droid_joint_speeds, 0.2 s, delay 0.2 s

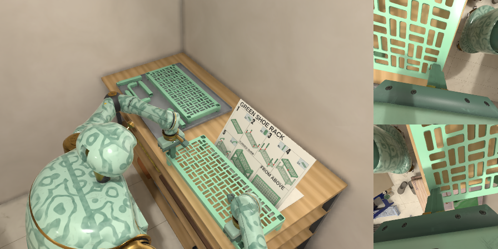R joints 90 57 -74 121 125 -118 12, 456 -245 862, 1 2 -100, 100 0 1, 0. L joints 97 51 -82 120 123 -113 16, 461 207 862, 2 -2 -100, -100 -1 -2, 0. Torso joints 200. Base. Camera 68 -534 1825, 39 62 -68, 84 -54 -1

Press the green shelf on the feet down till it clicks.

[0.16, 0.02, -0.01, 0.04, 0.19, -0.09, 0.09, 1.00, 0.15, 0.02, 0.00, 0.04, 0.18, -0.08, 0.08, 1.00, -0.001, 0.000, 0.000, 0.00]
